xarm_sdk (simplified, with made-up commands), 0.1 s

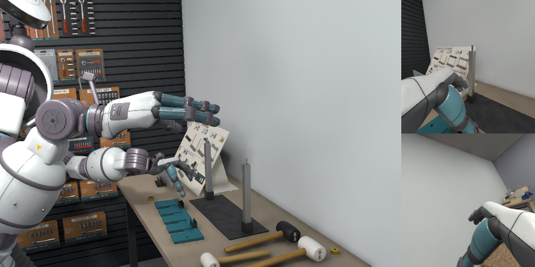R 397 -667 533, 94 9 -34, 21 -92 34, 119, tips 21 -14 152, 30 130 154, 6 130 155. L 647 108 119, 59 -18 -79, -59 -77 -26, 117, tips 21 11 153, 30 -126 154, 5 -127 155. Base. Camera 114 -1455 693, 35 91 -22, 93 -37 -4
right.set_servo_cartesian([397.4, -667.2, 532.6, 134.4, -61.3, 54.7])
right.set_gripper_position(850)
right.move_thumb(21.3, -13.5, 151.9)
right.move_index(29.9, 129.6, 153.6)
right.move_middle(5.7, 130.2, 154.5)
left.set_servo_cartesian([646.8, 108.3, 118.8, -162.0, -34.0, -47.6])
left.set_gripper_position(836)
left.move_thumb(21.3, 10.7, 152.8)
left.move_index(29.9, -126.4, 154.5)
left.move_middle(5.3, -127.2, 154.8)
base.move(0.0, 0.0, 0.0)

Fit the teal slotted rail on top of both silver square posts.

right.set_servo_cartesian([397.4, -667.2, 532.4, 134.4, -61.3, 54.7])
left.set_servo_cartesian([634.5, 96.6, 115.7, -163.0, -27.8, -55.6])
left.set_gripper_position(850)
left.move_thumb(21.5, 14.1, 151.7)
left.move_index(29.8, -130.0, 153.4)
left.move_middle(5.3, -130.6, 154.7)
base.move(0.0, -0.1, 0.0)
